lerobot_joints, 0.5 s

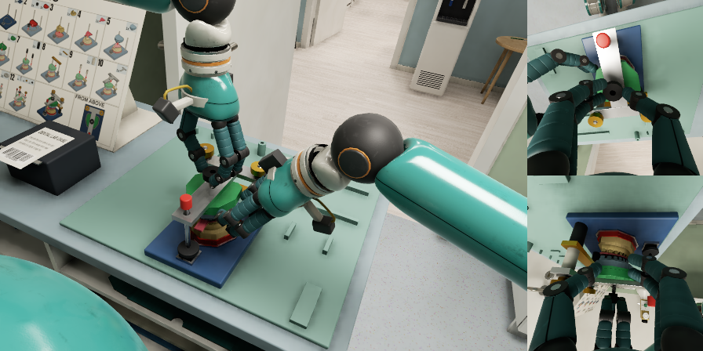R joints 99 79 -45 133 105 -59 -99, 401 -47 97, 14 66 -74, -99 5 -14, 36, tips 0 -27 146, 12 26 147, -12 26 147. L joints 158 51 -97 103 -49 81 153, 405 5 146, -2 -5 -100, 24 97 -5, 21, tips 0 18 145, 12 -19 146, -12 -20 146. Torso joints 371. Base. Camera 24 -224 467, 75 29 -60, 41 -91 8
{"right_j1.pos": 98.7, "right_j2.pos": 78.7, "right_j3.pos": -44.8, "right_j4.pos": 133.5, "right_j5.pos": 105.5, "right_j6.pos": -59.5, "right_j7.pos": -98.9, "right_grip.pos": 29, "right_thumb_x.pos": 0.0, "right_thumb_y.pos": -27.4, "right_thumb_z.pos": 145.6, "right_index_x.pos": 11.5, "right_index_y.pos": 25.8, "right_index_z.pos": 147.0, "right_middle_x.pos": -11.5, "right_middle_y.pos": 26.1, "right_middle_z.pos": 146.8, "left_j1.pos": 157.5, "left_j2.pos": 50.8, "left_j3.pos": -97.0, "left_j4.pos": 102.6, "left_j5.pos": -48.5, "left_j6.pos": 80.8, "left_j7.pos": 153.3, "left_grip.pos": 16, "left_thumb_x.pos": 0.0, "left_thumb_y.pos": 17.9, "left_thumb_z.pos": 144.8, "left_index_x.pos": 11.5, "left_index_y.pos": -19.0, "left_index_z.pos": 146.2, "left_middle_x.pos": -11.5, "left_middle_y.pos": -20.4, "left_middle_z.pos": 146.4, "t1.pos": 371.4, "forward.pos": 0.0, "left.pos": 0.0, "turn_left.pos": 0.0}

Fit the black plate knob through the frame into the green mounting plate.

{"right_j1.pos": 98.7, "right_j2.pos": 78.5, "right_j3.pos": -44.9, "right_j4.pos": 133.3, "right_j5.pos": 105.6, "right_j6.pos": -59.5, "right_j7.pos": -99.1, "right_grip.pos": 27, "right_thumb_x.pos": 0.0, "right_thumb_y.pos": -26.3, "right_thumb_z.pos": 145.8, "right_index_x.pos": 11.5, "right_index_y.pos": 25.9, "right_index_z.pos": 147.0, "right_middle_x.pos": -11.5, "right_middle_y.pos": 25.6, "right_middle_z.pos": 146.8, "left_j1.pos": 154.6, "left_j2.pos": 50.8, "left_j3.pos": -94.7, "left_j4.pos": 103.3, "left_j5.pos": -50.7, "left_j6.pos": 81.1, "left_j7.pos": 142.7, "left_grip.pos": 4, "left_thumb_x.pos": 0.0, "left_thumb_y.pos": 4.8, "left_thumb_z.pos": 139.7, "left_index_x.pos": 11.5, "left_index_y.pos": -8.3, "left_index_z.pos": 142.0, "left_middle_x.pos": -11.5, "left_middle_y.pos": -7.1, "left_middle_z.pos": 141.8, "t1.pos": 371.2, "forward.pos": -0.1, "left.pos": 0.0, "turn_left.pos": 0.0}
